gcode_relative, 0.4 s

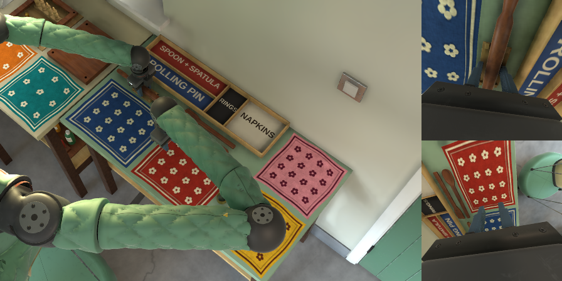R 540 -343 223, 0 0 -100, -96 26 0, 30. L 803 -82 19, 0 0 -100, 96 -26 0, 38. Base. Camera -161 -813 1809, 43 19 -88, 42 -91 0

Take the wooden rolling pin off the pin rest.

T2 G91 G1 X0.2 Y-0.2 Z0.5 A0.4 B-0.3 C0.0 S25.7
